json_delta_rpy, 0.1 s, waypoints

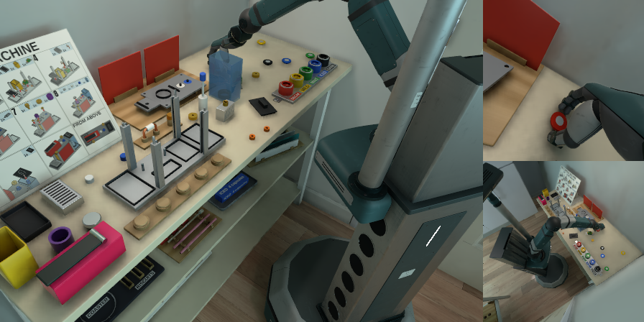R 638 323 856, -3 10 -99, 94 33 1, 46, tips 15 17 124, 24 78 125, 6 78 125. Base. Camera -496 670 1471, 69 -29 -66, -33 -94 7

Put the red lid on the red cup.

{"arm": {"position": {"x": -0.2, "y": 0.0, "z": 0.1}, "rotation": {"roll": -0.1, "pitch": -0.1, "yaw": -0.3}, "grip": 0.39, "thumb": {"thumb_x": 0.0, "thumb_y": 3.8, "thumb_z": 0.0}, "index": {"index_x": 0.0, "index_y": -4.3, "index_z": 0.2}, "middle": {"middle_x": 0.0, "middle_y": -4.5, "middle_z": 0.0}}}
